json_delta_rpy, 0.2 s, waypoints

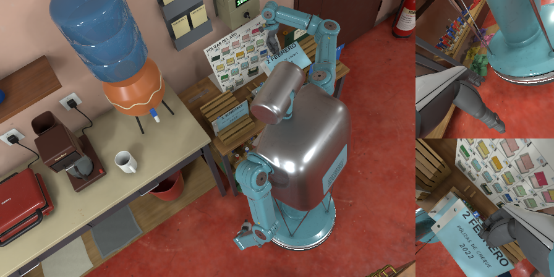R 407 -421 967, -74 24 -62, 60 -18 -78, 0, tips 19 53 117, 21 67 127, 4 63 127. L 104 322 406, -8 12 -99, -57 81 14, 96, tips 15 12 123, 21 -106 124, 4 -106 125. Base. Camera -252 592 2327, 42 -28 -87, -77 -62 -17

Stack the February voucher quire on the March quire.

{"right": {"position": {"x": 8.5, "y": 40.3, "z": -29.2}, "rotation": {"roll": 5.4, "pitch": 6.4, "yaw": 2.3}, "thumb": {"thumb_x": 1.0, "thumb_y": 11.9, "thumb_z": -7.1}, "index": {"index_x": -0.4, "index_y": -9.1, "index_z": -2.1}, "middle": {"middle_x": 0.3, "middle_y": -5.9, "middle_z": -2.2}}, "left": {"position": {"x": 0.1, "y": 0.2, "z": 0.0}, "thumb": {"thumb_x": 0.0, "thumb_y": -0.1, "thumb_z": 0.0}}, "base": {"forward": 0.1, "left": 0.0, "turn_left": 0.0}}
